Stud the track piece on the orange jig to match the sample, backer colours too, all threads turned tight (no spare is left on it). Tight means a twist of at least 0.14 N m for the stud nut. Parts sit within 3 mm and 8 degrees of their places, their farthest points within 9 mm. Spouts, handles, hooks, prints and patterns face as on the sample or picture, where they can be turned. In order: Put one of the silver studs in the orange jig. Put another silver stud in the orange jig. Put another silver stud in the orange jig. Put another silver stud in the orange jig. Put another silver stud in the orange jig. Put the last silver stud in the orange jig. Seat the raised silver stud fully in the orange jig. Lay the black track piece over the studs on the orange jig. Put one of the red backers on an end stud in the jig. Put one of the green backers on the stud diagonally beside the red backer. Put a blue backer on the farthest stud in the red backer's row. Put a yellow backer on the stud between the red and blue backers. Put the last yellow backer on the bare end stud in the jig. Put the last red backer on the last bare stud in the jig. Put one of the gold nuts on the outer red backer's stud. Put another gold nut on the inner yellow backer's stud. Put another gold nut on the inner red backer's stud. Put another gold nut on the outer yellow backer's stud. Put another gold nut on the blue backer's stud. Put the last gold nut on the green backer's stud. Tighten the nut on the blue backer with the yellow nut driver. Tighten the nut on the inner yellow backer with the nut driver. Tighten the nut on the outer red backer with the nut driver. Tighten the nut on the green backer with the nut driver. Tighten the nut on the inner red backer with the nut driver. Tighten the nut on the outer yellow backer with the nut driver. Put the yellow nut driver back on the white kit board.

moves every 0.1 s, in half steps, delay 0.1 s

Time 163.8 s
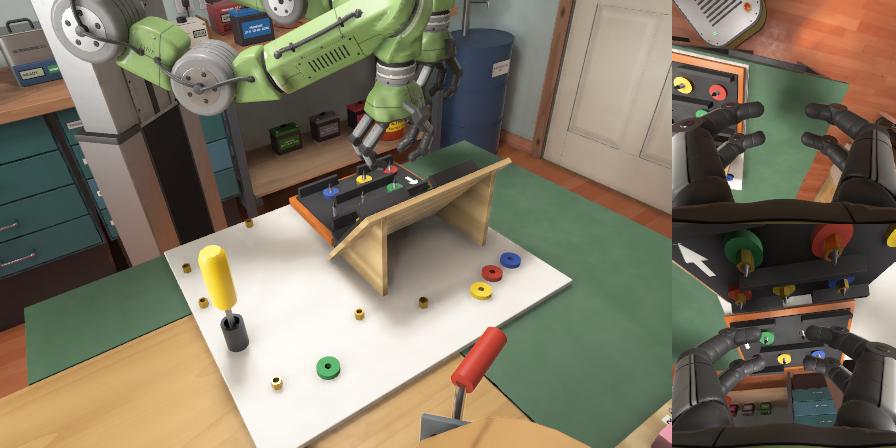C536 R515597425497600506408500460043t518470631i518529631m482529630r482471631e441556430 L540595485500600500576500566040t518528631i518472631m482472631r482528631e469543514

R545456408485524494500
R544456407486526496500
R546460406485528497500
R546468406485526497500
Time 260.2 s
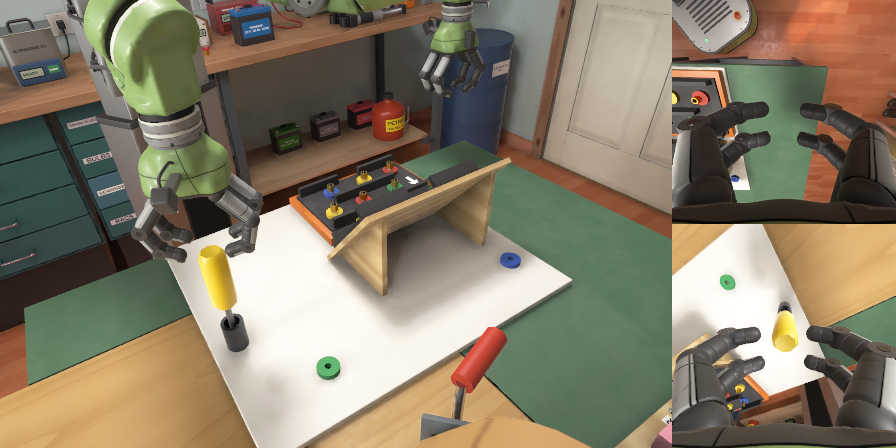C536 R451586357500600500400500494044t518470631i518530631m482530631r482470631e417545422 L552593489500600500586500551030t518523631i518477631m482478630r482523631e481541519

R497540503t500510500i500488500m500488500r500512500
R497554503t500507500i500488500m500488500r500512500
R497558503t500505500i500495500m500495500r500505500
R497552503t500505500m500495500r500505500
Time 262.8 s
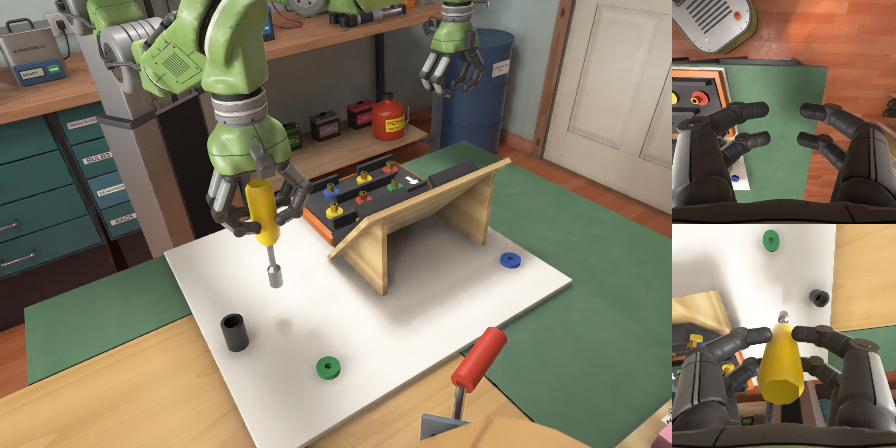C536 R467588373500600499411499454018t519481629i518515631m482512629r482485630e418546429 L552593489500600500586500551030t518523631i518477631m482478630r482523631e481541519

R564504590502452499500
R551498598502452499500
R534492607502454499500
R521490613502454499500
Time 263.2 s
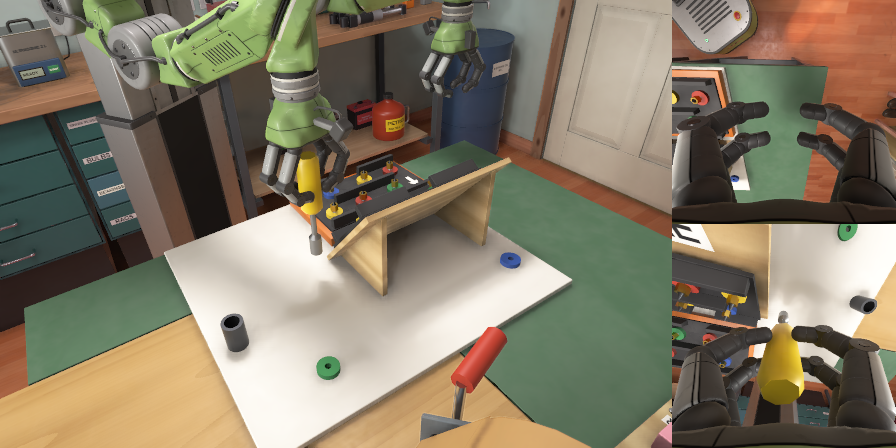C536 R480588393500600500433499426018t519481629i518515631m482512629r482485630e419546435 L552593489500600500586500551030t518523631i518477631m482478630r482523631e481541519

R505490613502452496500
R493492610503450495500
R481494602505448493500e451510528 Le502498499
R475492591505448491500t500505498i500485490m500491496r500515491e448510522
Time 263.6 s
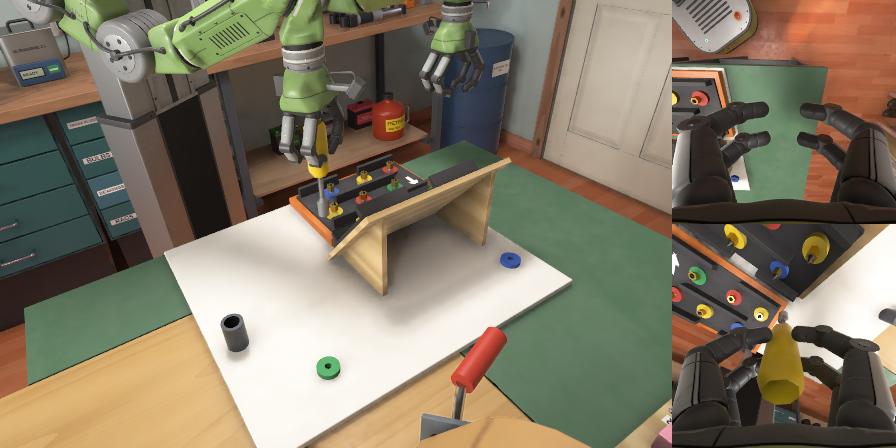C536 R481587416502600500463501407018t519481629i518515631m482512629r482485630e412545442 L552593489500600500586500551030t518523631i518477631m482478630r482523631e481541519

R475490583507446489500e449508517 Le502498499
R480486573507448486500
R489490559507454486500
R494496546505462488500
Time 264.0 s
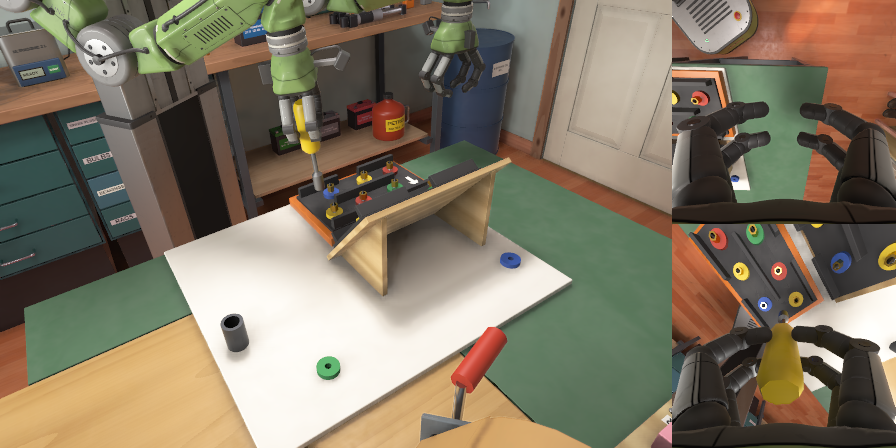C536 R477585433510599506500506400018t519481629i518515630m482512630r482484630e401547446 L552593489500600500586500551030t518523631i518477631m482478630r482523631e481541519

R496508529504476492500
R497516513503488495500
R498514504
R498506501
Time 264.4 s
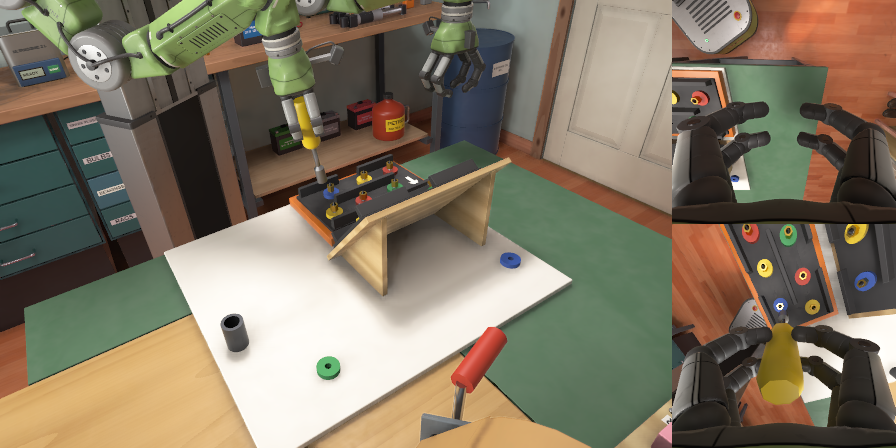C536 R477587438514599510516508402018t519481629i518515630m482512630r482484630e397549447 L552593489500600500586500551030t518523631i518477631m482478630r482523631e481541519

hold
hold
R501504504502504499500
R505510509502508496500
R509512511
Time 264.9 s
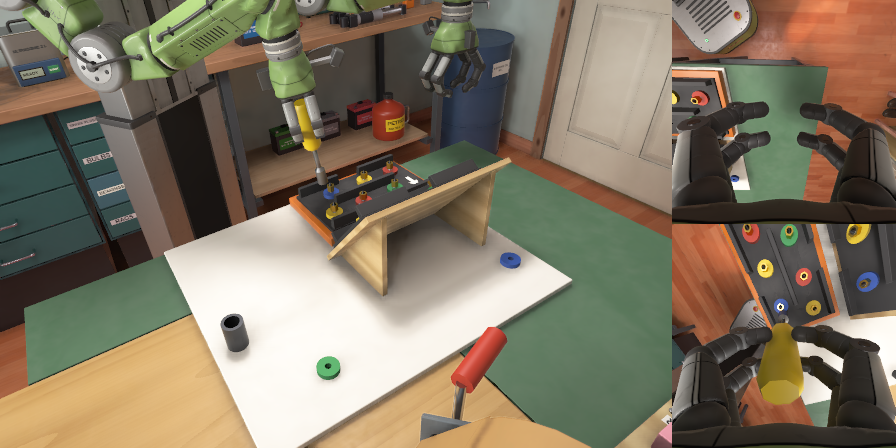C536 R478588438514598510515508402018t519481629i518515630m482512630r482484630e397550447 L552593489500600500586500551030t518523631i518477631m482478630r482523631e481541519

R508510509
R505506506
R503506503
hold
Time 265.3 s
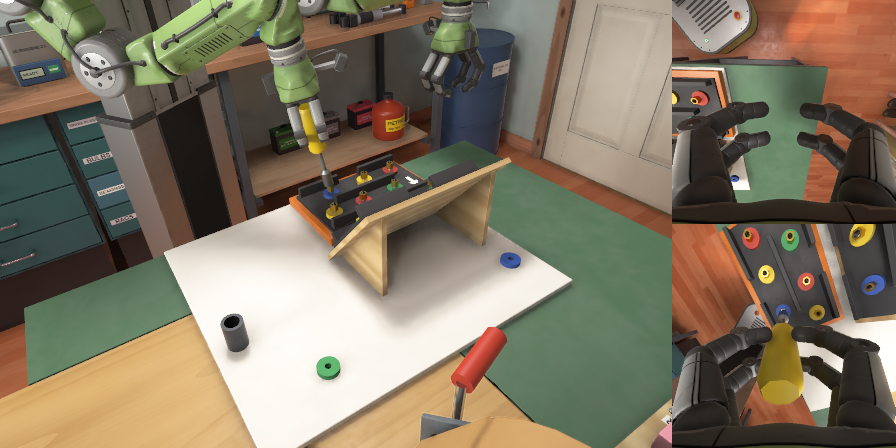C536 R480590440516598510513508401018t519481629i518515630m482512630r482484630e397552447 L552593489500600500586500551030t518523631i518477631m482478630r482523631e481541519

R500502503
R501500504
R504500505
R505500506497500503500
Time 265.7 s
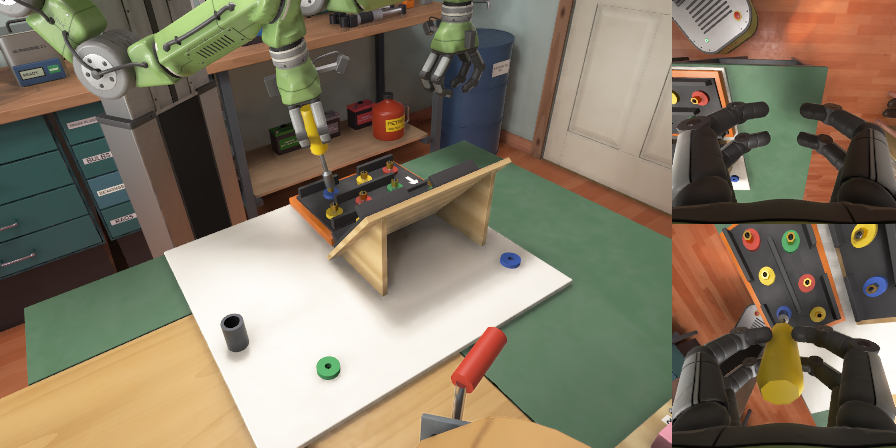C536 R480591441516598510513508401018t519481630i518515630m482512630r482484630e398553446 L552593489500600500586500551030t518523631i518477631m482478630r482523631e481541519

R508500506495500507500m501492496r500516490
R513500510492500512500
R516500513488500517500
R515500511490500516500
